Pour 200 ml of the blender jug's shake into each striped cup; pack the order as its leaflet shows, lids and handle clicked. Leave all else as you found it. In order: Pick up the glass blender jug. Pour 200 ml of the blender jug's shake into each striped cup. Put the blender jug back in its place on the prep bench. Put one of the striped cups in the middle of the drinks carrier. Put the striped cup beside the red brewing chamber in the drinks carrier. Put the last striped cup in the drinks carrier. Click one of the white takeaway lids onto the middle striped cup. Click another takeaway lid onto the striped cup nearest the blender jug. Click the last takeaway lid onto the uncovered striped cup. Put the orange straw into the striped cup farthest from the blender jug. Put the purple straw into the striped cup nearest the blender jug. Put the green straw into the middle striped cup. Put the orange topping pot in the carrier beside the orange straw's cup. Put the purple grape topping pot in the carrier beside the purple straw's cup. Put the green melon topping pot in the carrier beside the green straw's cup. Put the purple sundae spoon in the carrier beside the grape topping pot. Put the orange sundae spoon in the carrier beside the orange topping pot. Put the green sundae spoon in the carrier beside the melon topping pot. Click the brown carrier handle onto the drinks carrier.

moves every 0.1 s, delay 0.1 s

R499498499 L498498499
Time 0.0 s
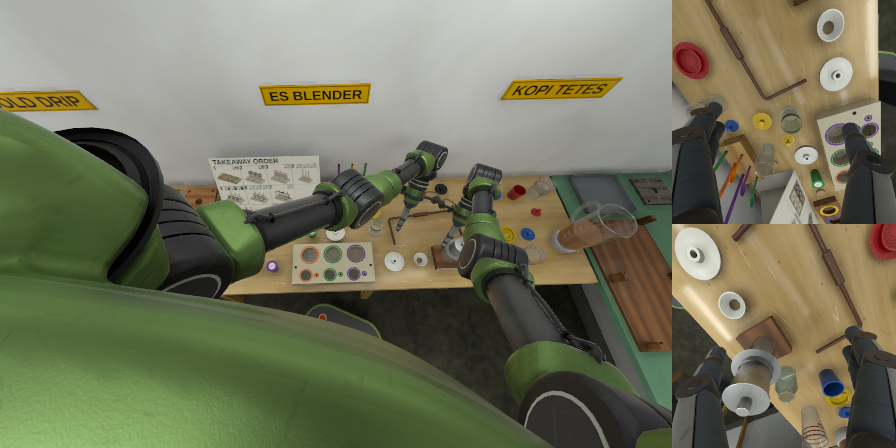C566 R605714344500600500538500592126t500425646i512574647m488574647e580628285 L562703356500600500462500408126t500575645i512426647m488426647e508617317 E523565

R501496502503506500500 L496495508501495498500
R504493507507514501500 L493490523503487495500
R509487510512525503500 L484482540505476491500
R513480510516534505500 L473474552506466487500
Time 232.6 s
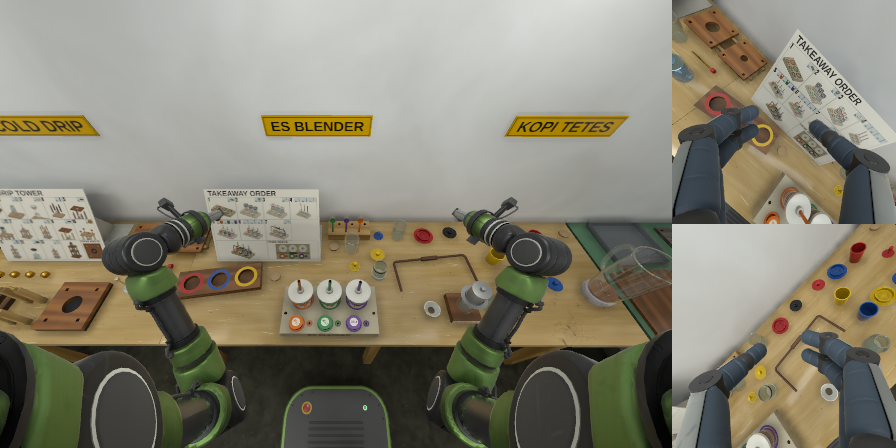C552 R591633354525573563576525440038t500472646i512527647m488527647e562658255 L409634354476574563577475559055t500537645i512465647m488465647e438658255 E500552

hold
hold
hold
hold
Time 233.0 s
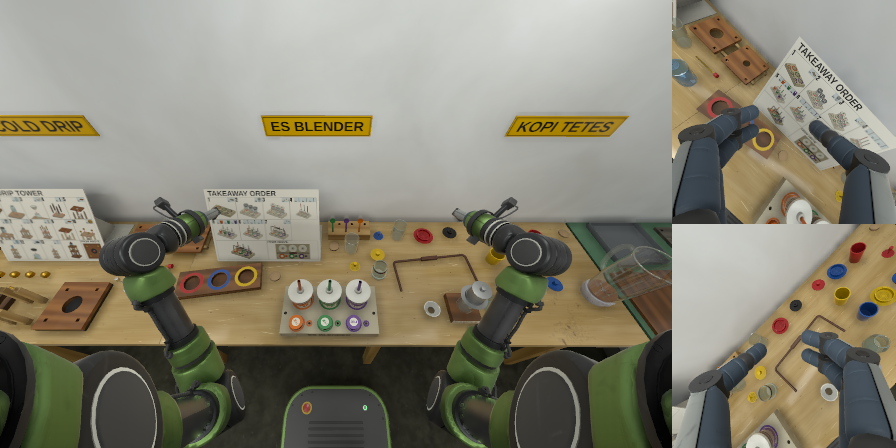C552 R591633354525573563576525440038t500472646i512527647m488527647e561658255 L408633354475574563576475559055t500537645i512465647m488465647e438658255 E500552

hold
L501499499
hold
hold
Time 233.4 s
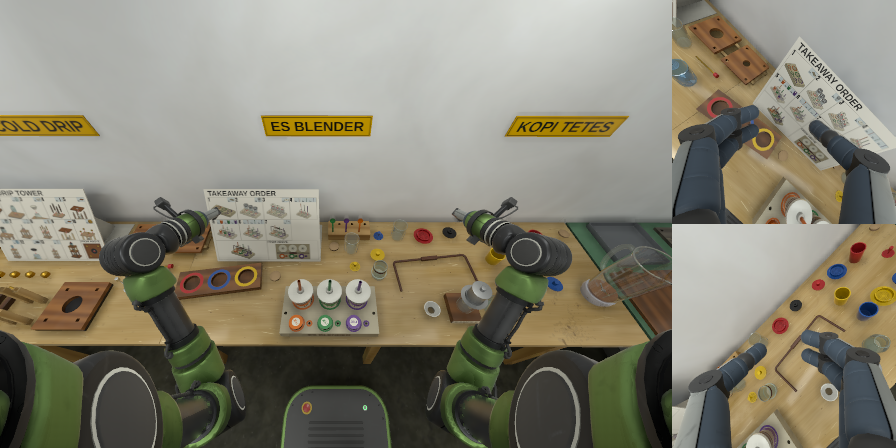C552 R591633354525573563576525440038t500472646i512527647m488527647e562658255 L408633354475574563576475559055t500537645i512465647m488465647e438658255 E500552

hold
hold
B500505500
B500514500
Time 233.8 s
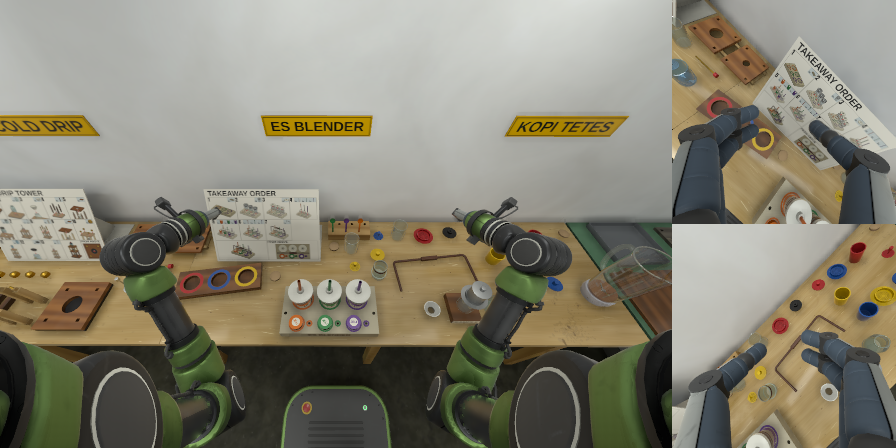C552 R591633354525574563576525440038t500472646i512527647m488527647e561658255 L408633354475574563576475559055t500537645i512465647m488465647e437658255 E500552

B500526500
B500536500
B501546500
B501553500
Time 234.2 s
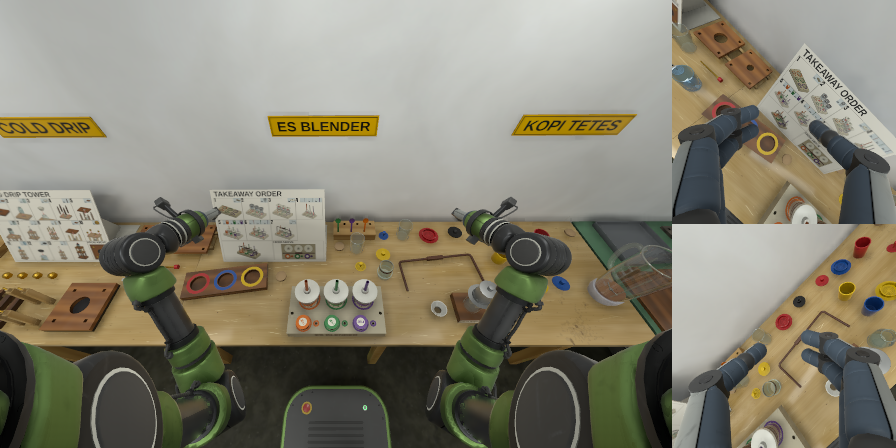C552 R590633354525574563576525441038t500472646i512527647m488527647e557658255 L407633354475574563576475560055t500537645i512465647m488465647e433658255 E500552

B501560500
B500564500
B501567499
B501568499
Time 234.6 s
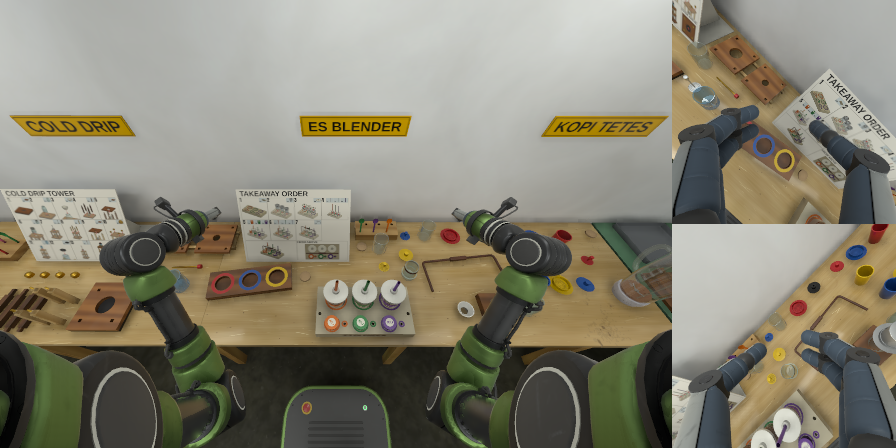C552 R591633354525574563576525440038t500472646i512527647m488527647e558658255 L408633354475574563576475559055t500537645i512465647m488465647e434658255 E500552

B501569500
B500567500
B501563500
B501556500
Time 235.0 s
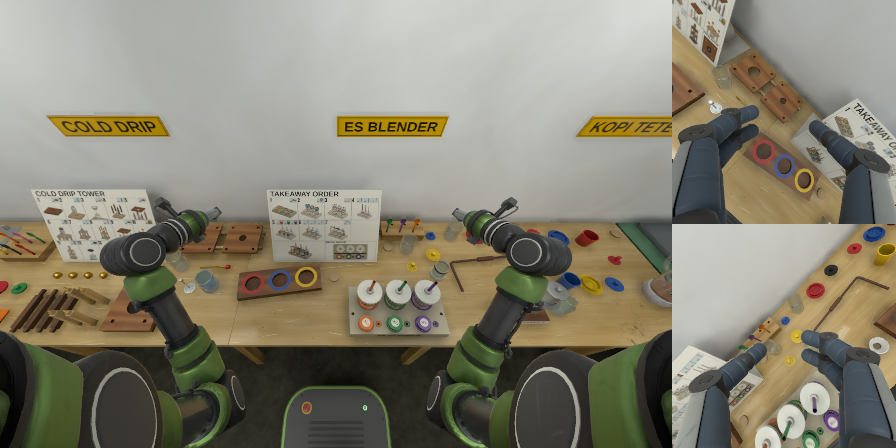C552 R591633354525573563576525440038t500472646i512527647m488527647e559658255 L409633354475574563576475559055t500537645i512465647m488465647e435658255 E500552

B500549500
B500541500
B500532500
B501522500
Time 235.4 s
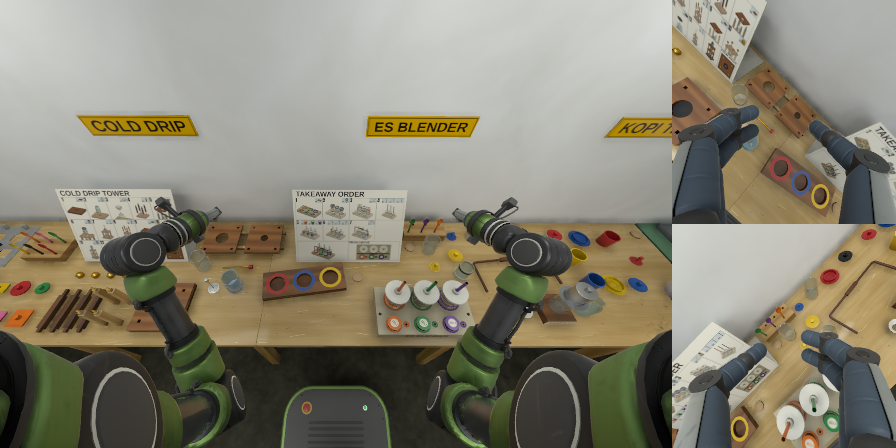C552 R592633354525573563576525440038t500472646i512527647m488527647e561658255 L409633354475574563576475559055t500537645i512465647m488465647e438658255 E500552

B500511500
L503499499
hold
hold
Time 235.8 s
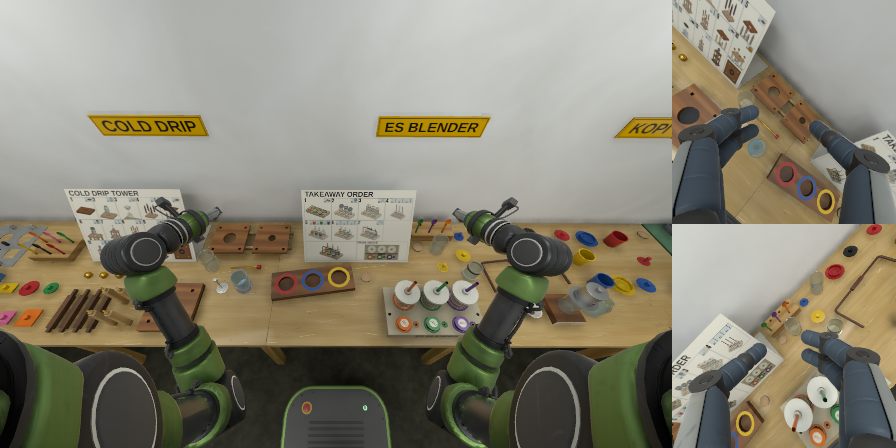C552 R592633354525573563576525440038t500472646i512527647m488527647e563658255 L409633354475574563576475559055t500537645i512465647m488465647e439658255 E500552

hold
hold
R499509511496504503500
R502521525493508506500
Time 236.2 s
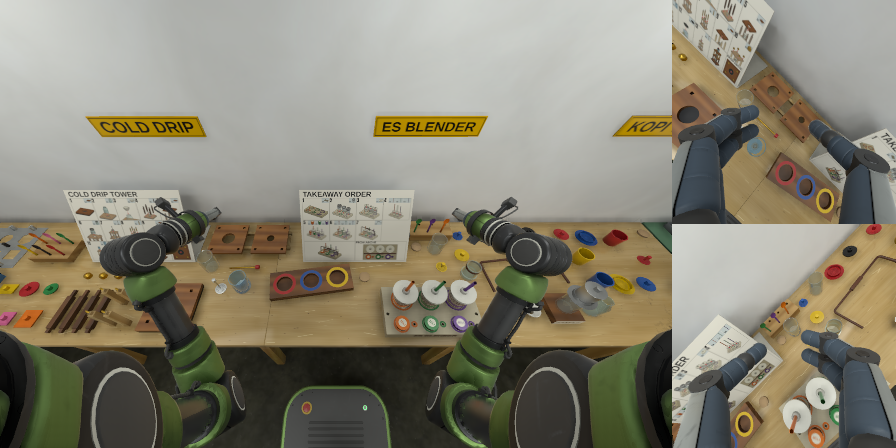C552 R591633354525574563576525440038t500472646i512527647m488527647e562658256 L408633354475574563576475559055t500537645i512465647m488465647e438658255 E500552

R505534540488513510500
R506542549486516513500
R506546553484518514500
R506547555484519514500
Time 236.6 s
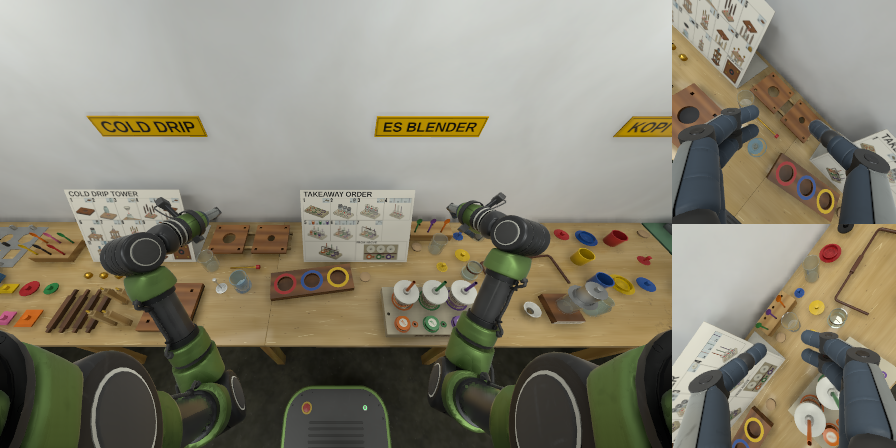C552 R592645368524585548563524426038t500472646i512527647m488527647e565655267 L408633354475574563576475559055t500537645i512465647m488465647e438658255 E500552

R506547555484519514500
R507547555484518514500
R507547554484518514500
R507546552485517513500
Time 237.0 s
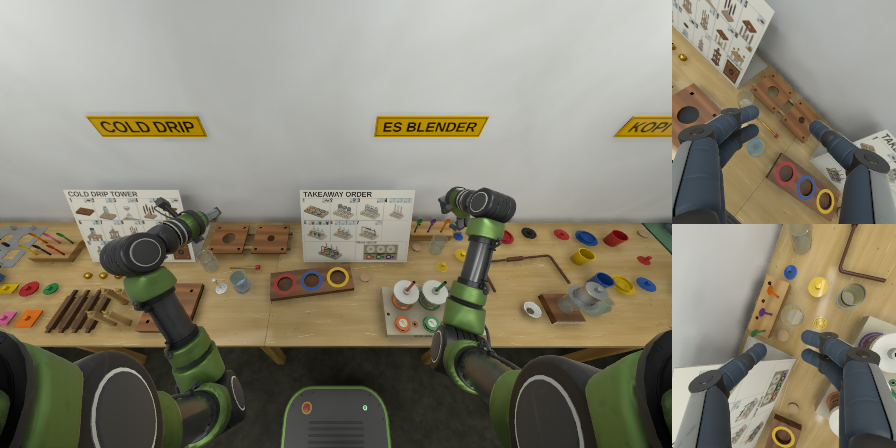C552 R595662386517595525542516410038t500472646i512527647m488527647e569648285 L408633354475574563576475559055t500537645i512465647m488465647e438658255 E500552

R506543548486517512500
R506538544487515511500
R505531536490513510500
R504523527493510508500
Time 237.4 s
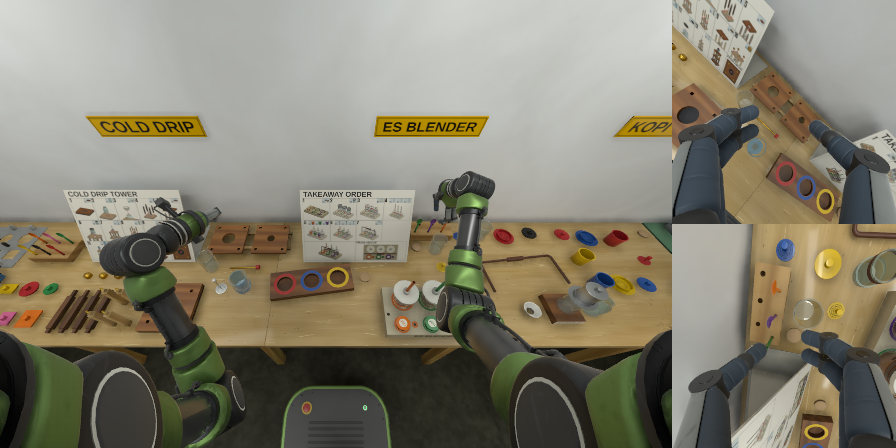C552 R596677403505600505522504402038t500472646i512527647m488527647e573635303 L408633354475574563576475559055t500537645i512465647m488465647e438658255 E500552

R502514515496506504500
hold
hold
hold
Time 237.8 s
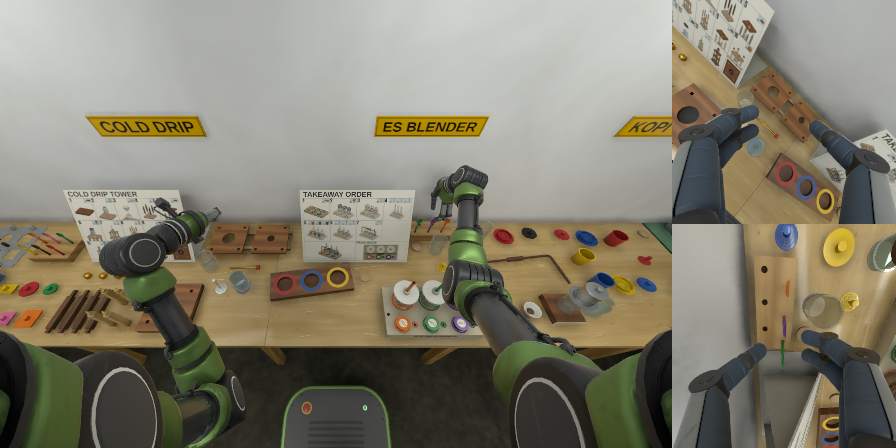C552 R597682408500600499515499401038t500472646i512527647m488527647e574630308 L408633354475574563576475559055t500537645i512465647m488465647e438658254 E500552

R500499499
hold
hold
R502505499500500501500t500506500i500495500m500495500
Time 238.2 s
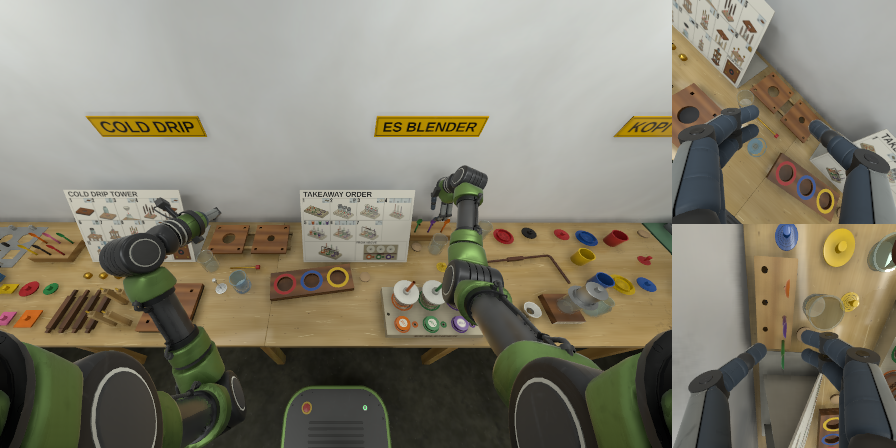C552 R597682408501600500515500401038t500472646i512527647m488527647e574630308 L408633354475574563576475559055t500537645i512465647m488465647e438658255 E500552

R503512499
R503519499t500506500i500495500m500495500
R502521499t500506500i500495500m500495500
R501520499t500506500i500495500m500495500
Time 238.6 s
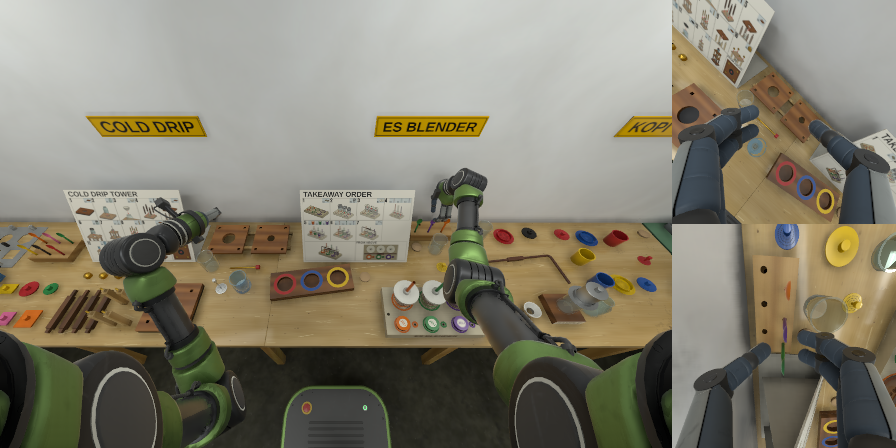C552 R598687408500600500515500401027t500478646i512522647m488522647e575629308 L408633354475574563576475559055t500537645i512465647m488465647e438658255 E500552

R501517499501500500500t500506500i500495500m500495500
R500513498t500506500i500495500m500495500
R500508498t500506500i500495500m500495500
R499504499t500506500i500495500m500495500
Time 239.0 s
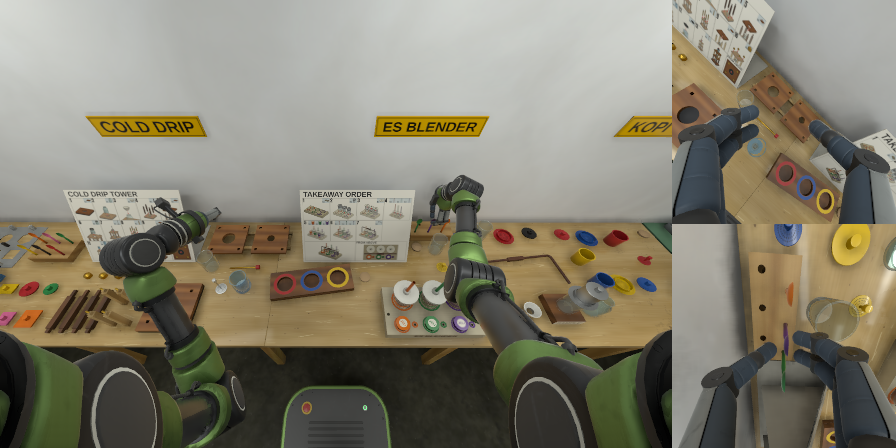C552 R598693408499600500515500401014t500485646i512517647m488516647e575629308 L408633354475574563576475559055t500537645i512465647m488465647e438658255 E500552

Rt500506500i500495500m500495500
Rt500506500i500495500m500495500
R500499498t500505500i500495500m500495500
Rt500501500i500495500m500494500
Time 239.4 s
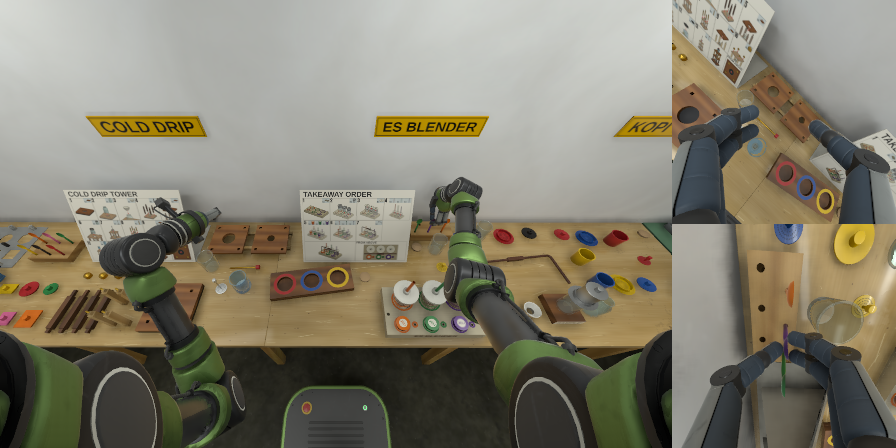C552 R598694409499600500515500401003t500491646i512512647m488511647e575629308 L408633354475574563576475559055t500537645i512465647m488465647e438658255 E500552

Rt500504498i500498499m500497499
Rt500508496i500496498m500496498
Rt500511495i500494497m500495497
Rm500494497
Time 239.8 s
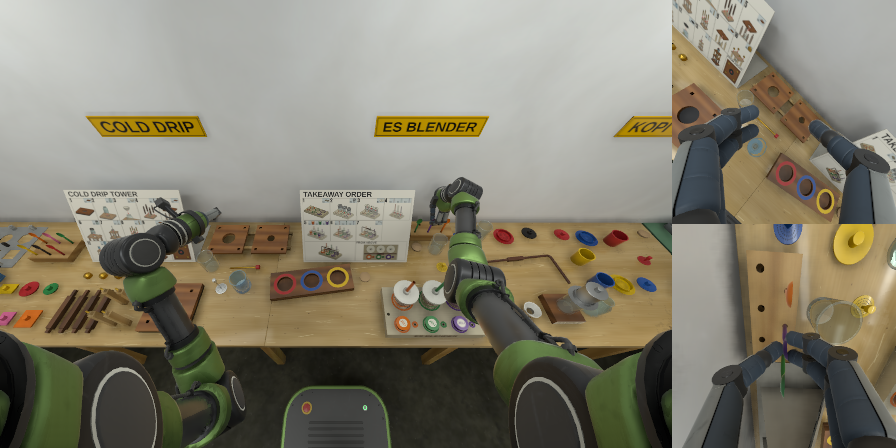C552 R598694408499600500515500401001t500492646i512511647m488510647e575629308 L408633354475574563576475559055t500537645i512465647m488465647e438658255 E500552

R500496499i500492497m500493497
R499480499
R500461498
R502443491500500499500
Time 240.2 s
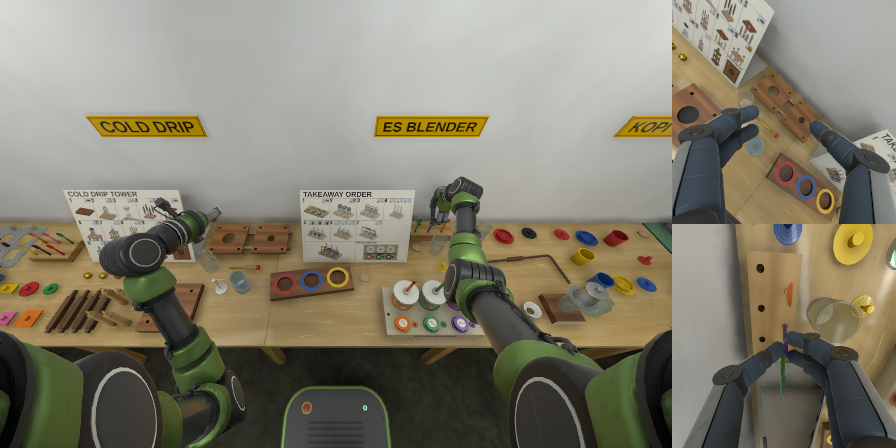C552 R598691408500600500515500401000t500493646i512510647m488510647e575630308 L408633354475574563576475559055t500537645i512465647m488465647e438658255 E500552

R506436480499501498500
R512441462499502497500
R517452445499502496500
R522470432499503495500
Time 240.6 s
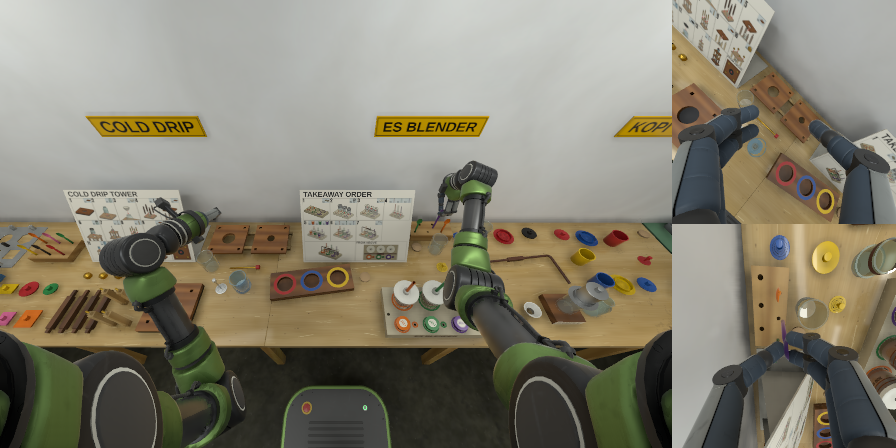C552 R601670401502600500514500401000t500493646i512510647m488510647e575636301 L408633354475574563576475559055t500537645i512465647m488465647e438658254 E500552

R525486424499504495500
R527501422500505495500
R529509421500505495500
R528513421500504495500
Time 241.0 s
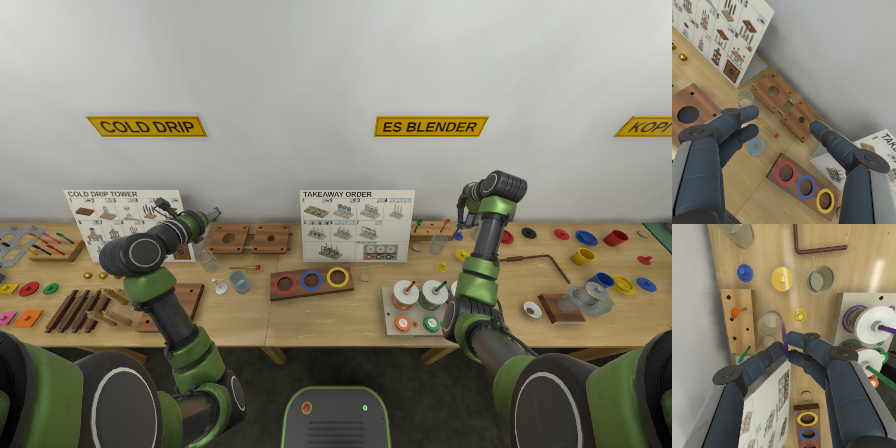C552 R609666376508600501509500400000t500493646i512510647m488510647e574647284 L408633354475574563576475559055t500537645i512465647m488465647e438658255 E500552

R527513421500503495500
R523513420500502496500
R518513419499501497500
R509515419497501499500
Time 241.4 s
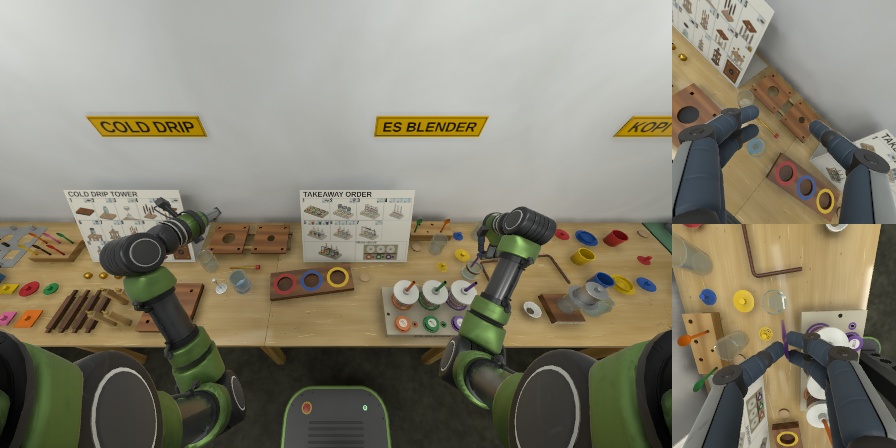C552 R618670349513599501506501400000t500493646i512510647m488510647e569655264 L408633354475574563576475559055t500537645i512465647m488465647e438658255 E500552

R501518420496501502500
R491521423496502506500
R484522428497503509500
R481519441497504510500
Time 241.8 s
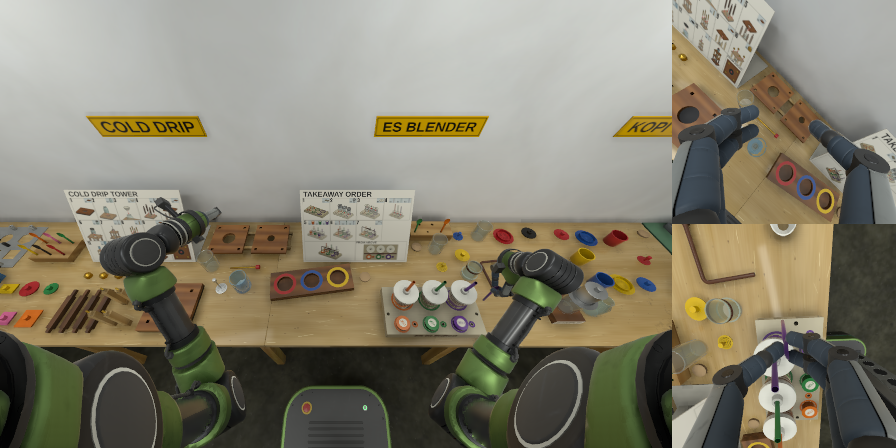C552 R618676322510599498504497400000t500493646i512510647m488510647e559659247 L408633354475574563576475559055t500537645i512465647m488465647e438658255 E500552

R483514456498504510500
R489508475
R495504489
hold
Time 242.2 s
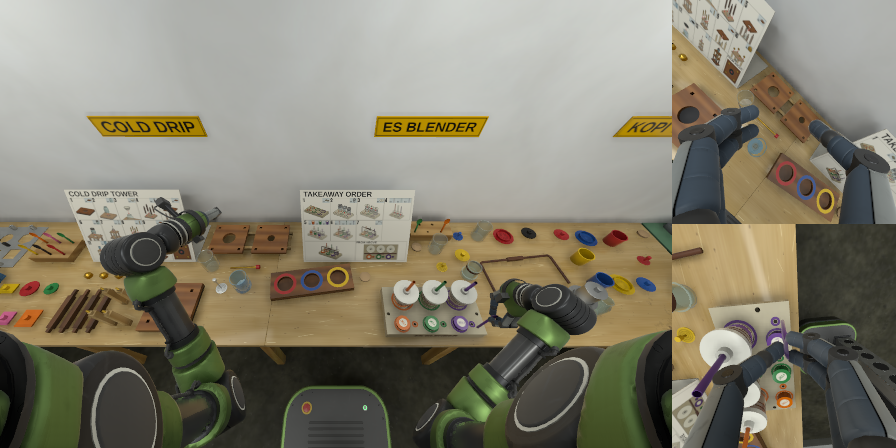C552 R613681308500600496500496400000t500493646i512510647m488510647e553659242 L408633354475574563576475559055t500537645i512465647m488465647e438658256 E500552

hold
hold
hold
hold
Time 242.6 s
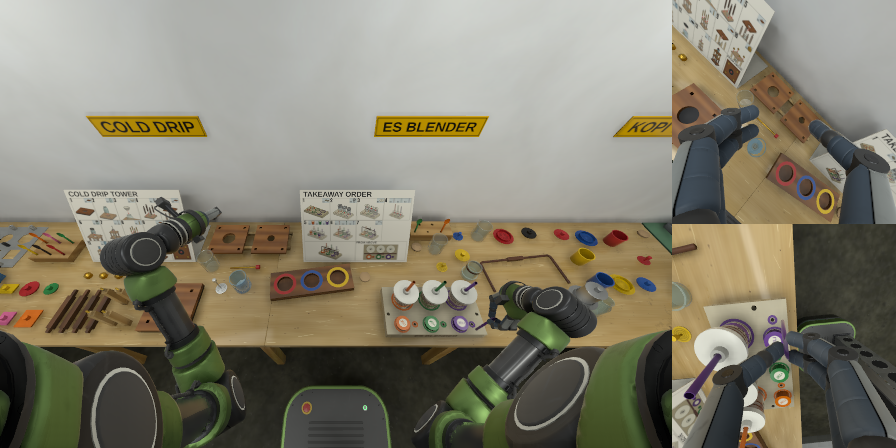C552 R613681308500600496500496400000t500493646i512510647m488510647e553659241 L408633354475574563576475559055t500537645i512465647m488465647e438658255 E500552

R500501503
R500502508
R500503512
R500503512
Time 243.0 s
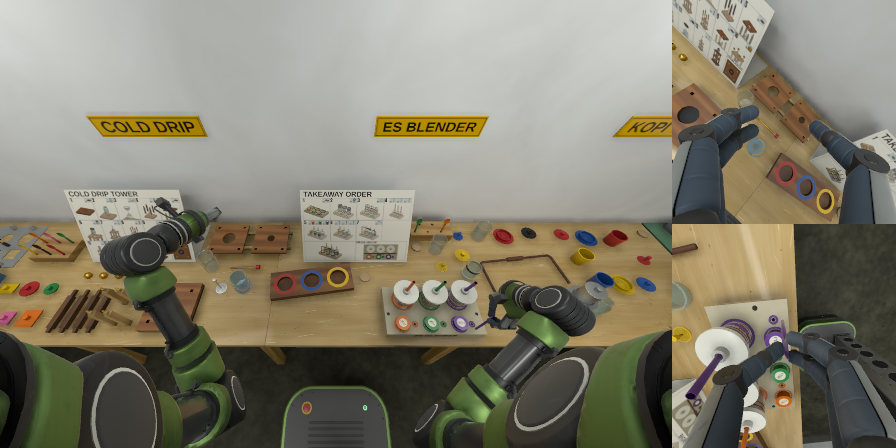C552 R613682310500600495500495400000t500493646i512510647m488510647e554659242 L408633354475574563576475559055t500537645i512465647m488465647e438658255 E500552

R500503509500500500500
R500503505
R500504502
R500505500
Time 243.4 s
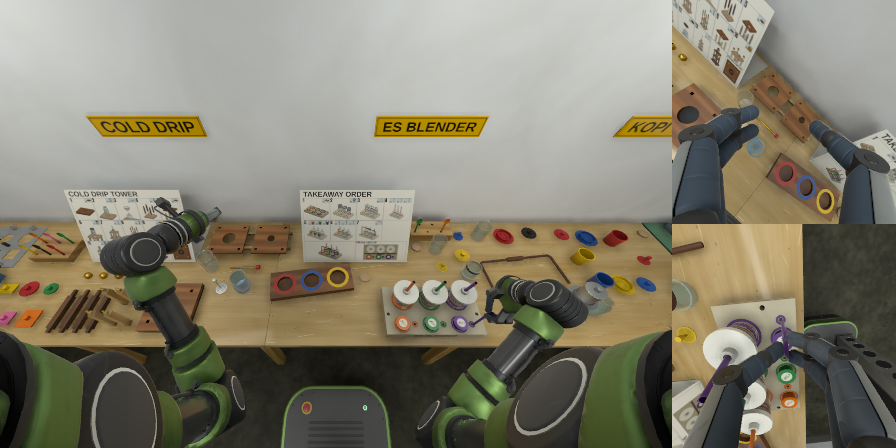C552 R613683313500600495500495400000t500493646i512510647m488510647e555659243 L408633354475574563576475559055t500537645i512465647m488465647e438658255 E500552

R500507499
R500507499
R500505499
hold
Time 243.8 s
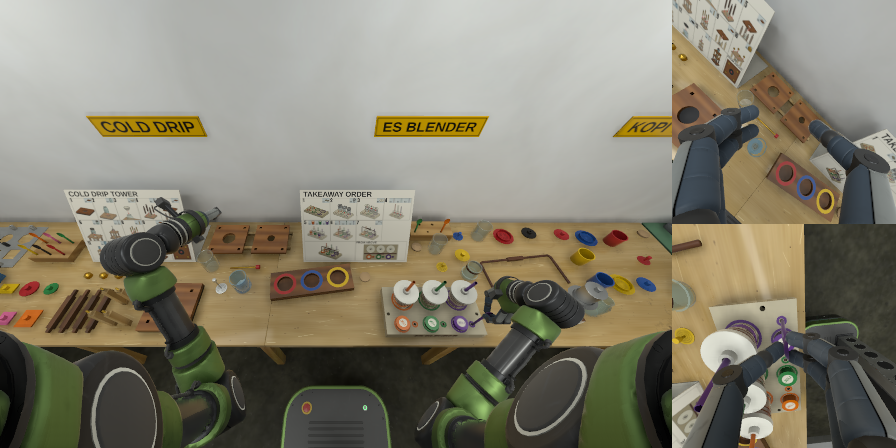C552 R613685313500600495500495400000t500493646i512510647m488510647e554659243 L408633354475574563576475559055t500537645i512465647m488465647e438658255 E500552

hold
R500498499
R500493498
R500489494
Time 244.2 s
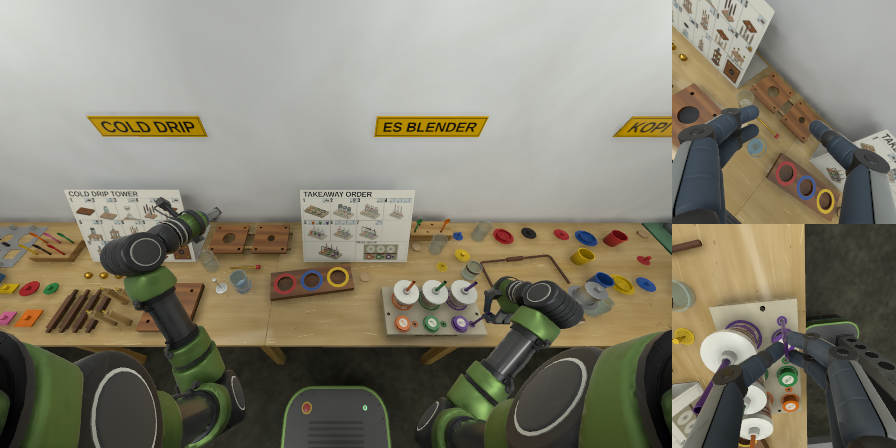C552 R613685313500600495500495400000t500493646i512510647m488510647e555659243 L408633354475574563576475559055t500537645i512465647m488465647e438658255 E500552

R500487489
R500490485
R499494484
R499498489
